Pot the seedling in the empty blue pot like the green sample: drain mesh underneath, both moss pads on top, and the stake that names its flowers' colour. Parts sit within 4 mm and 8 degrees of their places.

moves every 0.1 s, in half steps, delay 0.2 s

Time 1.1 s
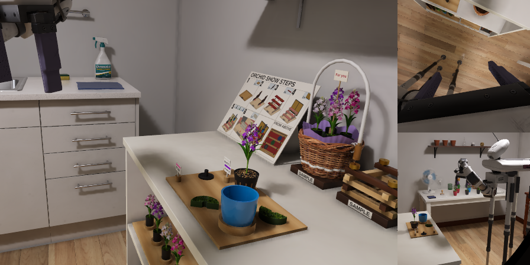C517 R441516361507599509584499446110e413483440

hold
B503501503
B512504512
B525509524
B538514536
B548519546
B555522554
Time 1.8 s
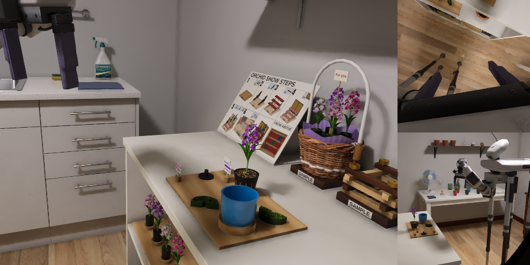C517 R445516371507599510586499449110e414483446

B559524558
B561525560
B561525559
B557523556
B550520550
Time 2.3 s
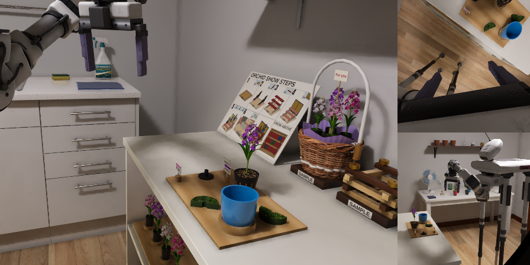C517 R460516419505599510595499468110e414483484

B541516542
B531512531
B519507519
hold
hold
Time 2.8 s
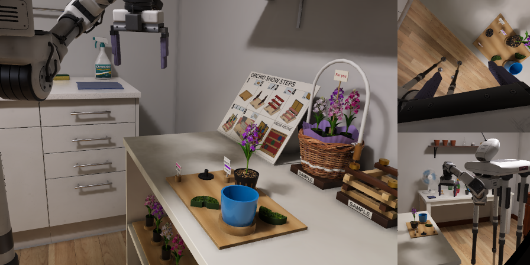C517 R464516458503599511598499482110e408483518

hold
hold
hold
hold
hold
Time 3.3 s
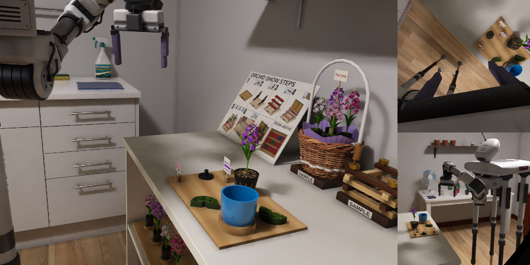C517 R464516458503599511599499483110e407483520

R510514502502506500460
R521532506506512499460
R539558510511520498460
R554578513513528495500
R566594516516536493460e551540509
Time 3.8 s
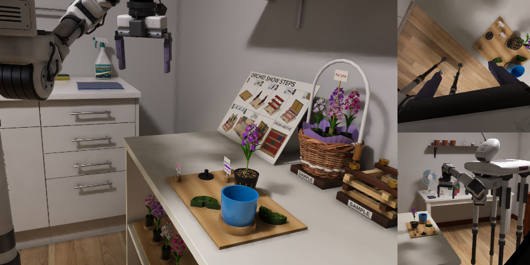C517 R467520459504599514597499478108e409484520

R572602515518540492460e553544509
R574604515518540492460e549546508
R574602515517542489473
R574602515515544489500
R575604513513546488500
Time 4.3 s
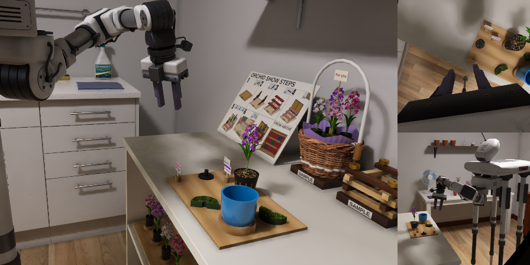C517 R484545464515596525585500448036e421493522

R571602513511548488500
R565598509509548488500
R554586507507544487500
R542572505504538489500
R526552503502528492500
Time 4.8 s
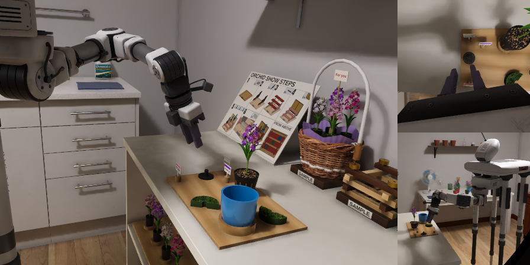C517 R502571467534591525558501418030e428506524

R516536503501520496500
R508518502500512498500
R502506500500504498500
hold
R500500500
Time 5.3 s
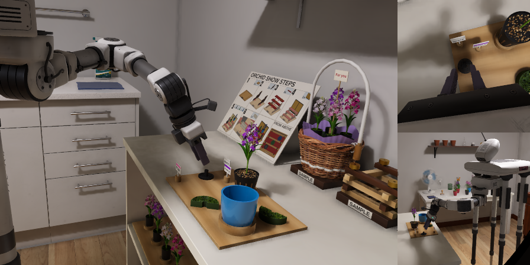C517 R508582468542589519540500409030e427514526

R502502500
R506512501502500498500
R510522502
R511532504502500498500
R511538504
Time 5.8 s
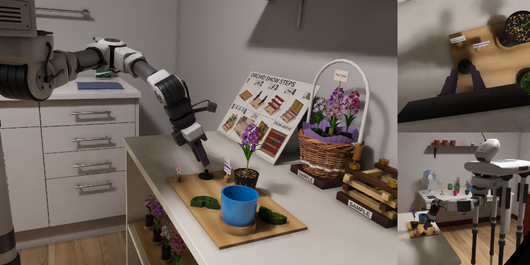C517 R508583468543588520541501409030e427515526

R509534504
R505524503
R502512502
R500504500
hold
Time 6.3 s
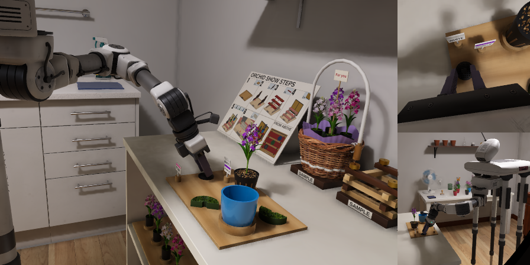C517 R511591469544588520541501409030e430520525

R500500500500500500479
hold
hold
hold
hold
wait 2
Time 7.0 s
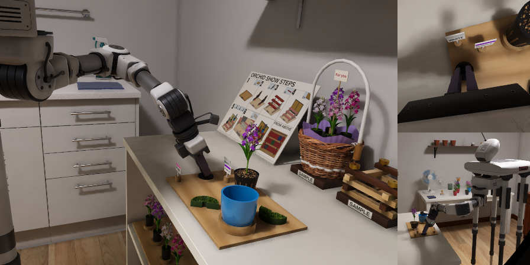C517 R511591469544588520541501409011e430520525

R500500500500500500497
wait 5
R500484498
R503468495
R510454469499502504500
R520452441498502508500
R528452414496500509500
R531454400495498513500
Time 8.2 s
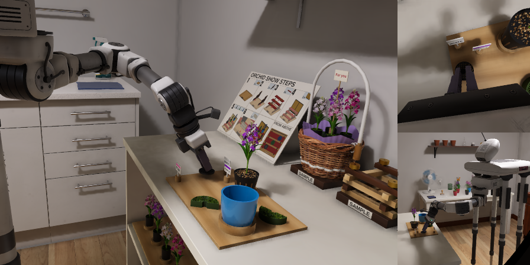C517 R511586467543588520540501408011e431517524

R532456394495500515500
R532460394493500515500
R530462394492500517500
R531466392492498517500
R530472394492500517500
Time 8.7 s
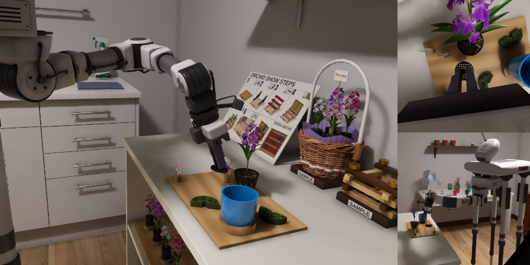C517 R519574441533593516540501408011e455512510

R527480399492500517500
R524488413492500517500
R519496428493500515500
R514502450494500509500
R509506467497500505500
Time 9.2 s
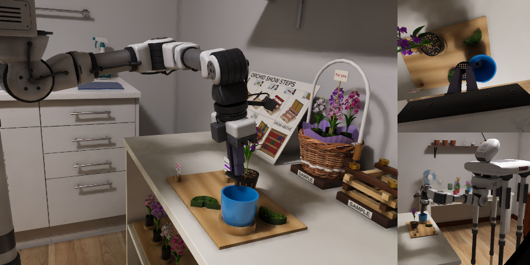C517 R526567415517598510541502409011e473511489

R505504485
R501502494
hold
hold
R500518500498500500500
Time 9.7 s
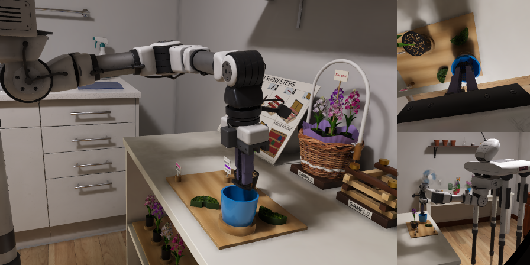C517 R528568407512599507541501409011e478513482

R500540498
R500564498498502502500
R498576498
R498570498
R498556498
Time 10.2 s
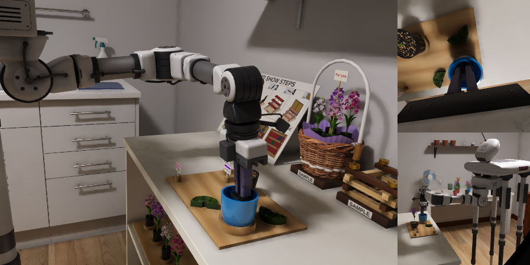C517 R528577407512599506540501408011e478516482

R498536498
R494522499
R492512498
R491510496500500500507
hold
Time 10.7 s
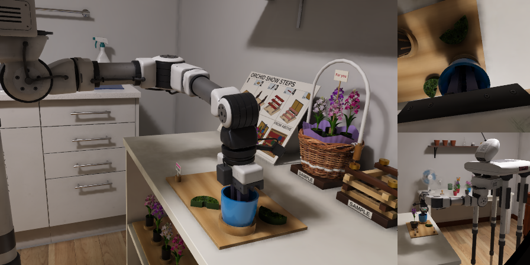C517 R528588406512599506540500408011e479523482

R496504499
hold
hold
hold
hold
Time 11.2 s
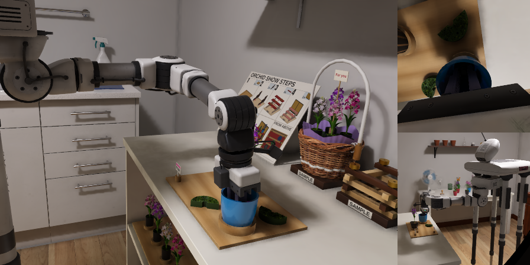C517 R526589406512599506540500408018e479523482

hold
R500484500
R500464500
R502436500
R502420502501500496500
R502424519508498481500
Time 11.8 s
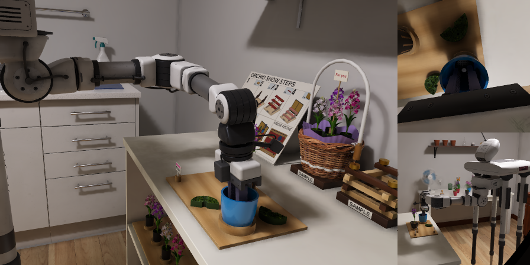C517 R526584406512599506540500408018e478522483

R504442542516498464506
R505466575522498452500
R506484597525498446500
R506498609526500444500
R504504607525500446500
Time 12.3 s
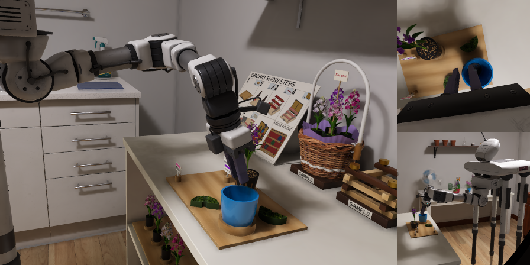C517 R527569417538591517541500409024e473508488

R506506589520502453500
R510506568516502462500
R513508546512502474500
R511508525510500482500
R508504510
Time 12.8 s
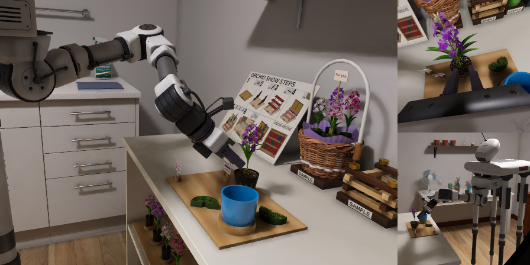C517 R529570440571563531540500408024e461503501

R504502503503500496500
hold
hold
R515510505
R530520512
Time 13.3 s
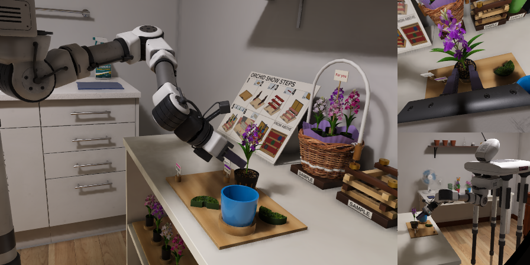C517 R531571442575558533540500408024e461504502

R534524515
R528522514
R517512508
hold
R500500500
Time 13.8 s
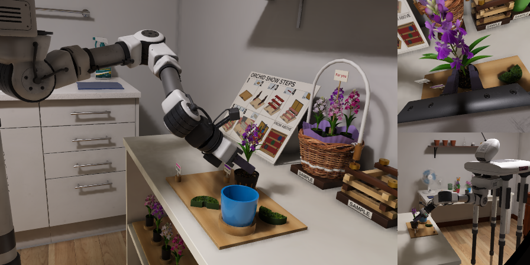C517 R537576445575558533540501408024e462507502

R500500500500500500476
hold
hold
hold
hold
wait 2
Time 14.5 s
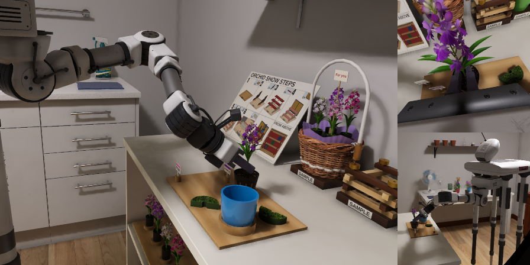C517 R538576445575558533540501408005e462508502

hold
R500482500
R499462496
R494440478e498462489
R489426455500500502500e509458475
R482422429e523456456
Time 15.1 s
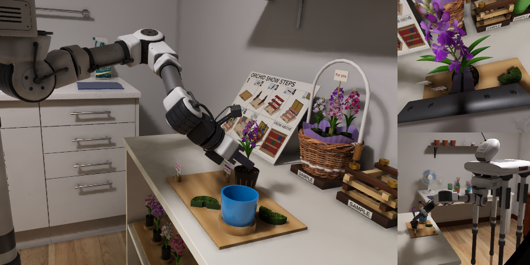C517 R538572445575558533540500408003e461506503

R476428409502500500500
R474444397502500498500
R475460395
R479482406500498498500
R482498421
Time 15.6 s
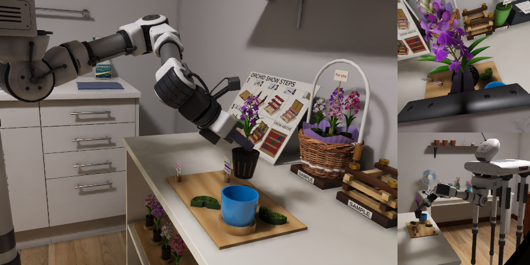C517 R532554426574558533540501408003e468496490

R489510443
R494512462
R498506481
hold
R500500500
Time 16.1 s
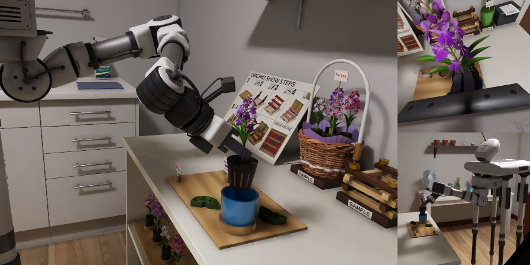C517 R528554407574558534541501409003e478498474

hold
R500502500
R498514500
R498528500
R500548500502502500500
R500564500
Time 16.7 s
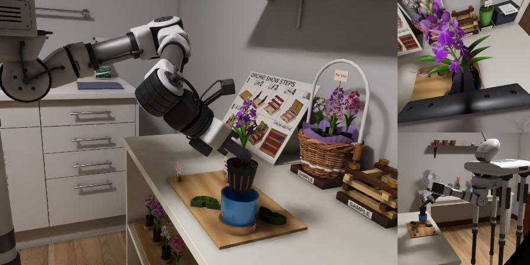C517 R528555406575558534541501409003e478498474

R500566500
R500560500e511526488
R500544500
R498530502500500500517
R498516500
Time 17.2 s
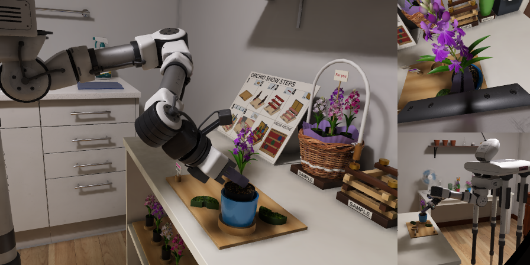C517 R528569406575557534540501408003e481506471

R500506500
hold
hold
hold
hold
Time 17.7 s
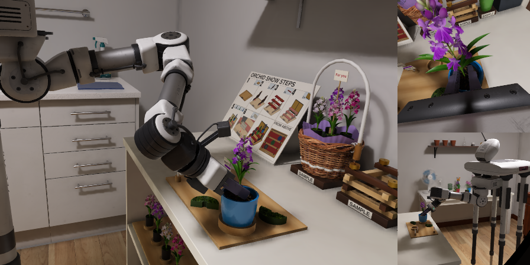C517 R528574406575557534540501408020e482508471

hold
R487490495
R474480488500502500500
R457466479498512502500
R447458471497524505500
R434452466498540510500
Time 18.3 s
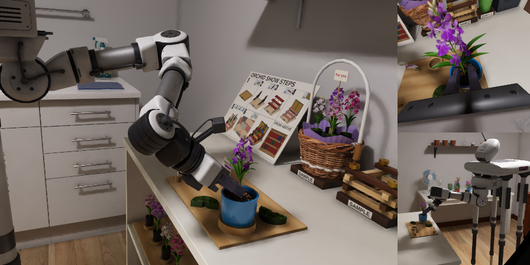C517 R525571405575557532539501408020e482507470

R428452465499556514500
R434464474498562518500
R448476487500564520540
R463492501502564521540e427492605
R477506514504564521540e419500604
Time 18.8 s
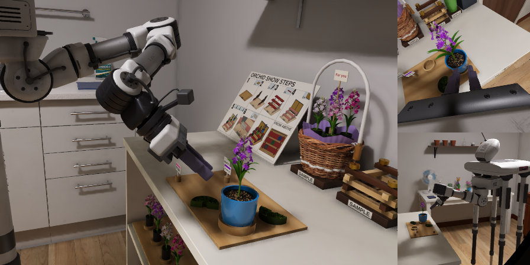C517 R508560397575566499497502400020e474498482

R490520527506564522540e415506595
R501530537506564520540e418510579
R511536545507564516533
R516538550509562514500
R520542553510562510500
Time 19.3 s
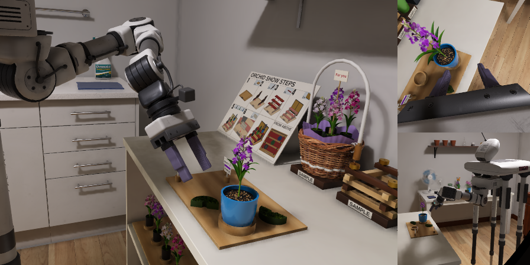C517 R504564403551580467443502418071e455498506

R521542555512562509500
R519542555513564507500
R514540550513564507500
R508538540513564505500
R504530531512562502500
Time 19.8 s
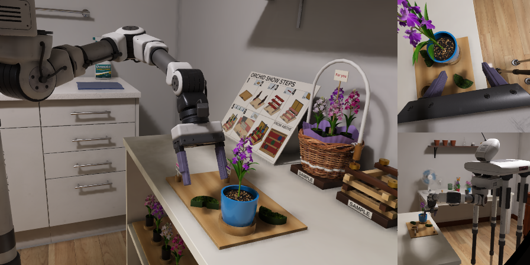C517 R509575417521588456408502460082e446504515

R500522520510556500500
R498518512508546500500
R495514503506534499500
R496510499504522501500
R498504500502512500500
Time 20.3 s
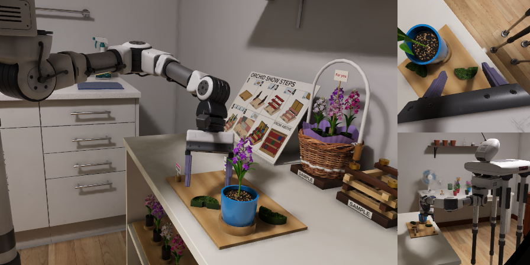C517 R510582423498592460400501507082e451515514

hold
hold
R501518496
R502536492500502500500
R502544492
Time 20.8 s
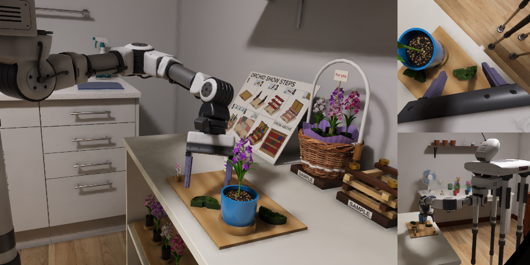C517 R509583423495592461401501515082e453517513

R499538494
R499522496
hold
hold
R500500500500500500482
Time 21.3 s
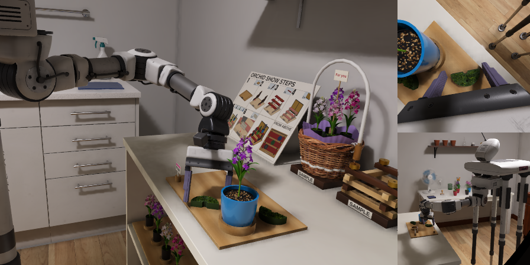C517 R509592422494592461401501516082e455521511

hold
hold
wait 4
R500498500500500500497
hold
hold
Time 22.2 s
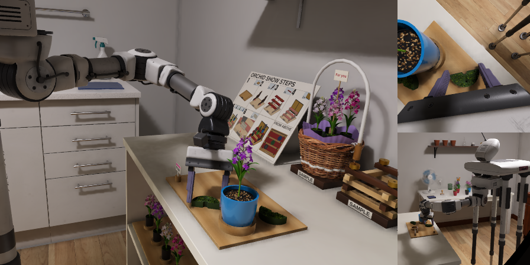C517 R509592422494592461401501516067e455521511

hold
R502484502498504500496
R507464506498512500500
R533446519496532501500
R562436527491552504500
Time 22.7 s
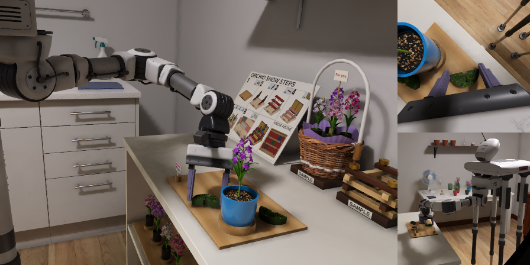C517 R510589422494592461402501518067e454521512

R582432517486564507500
R589436494486570507500
R581444462490570508500
R566454436492568511500
R542468427494560509500
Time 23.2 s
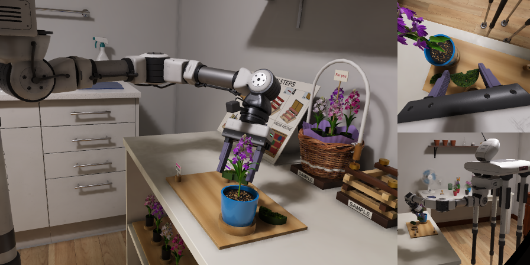C517 R527573424469587461422500563067e467522500

R520482433494550507500
R505494454497536505500
R497502475499524504500
R496504491500512502500
hold
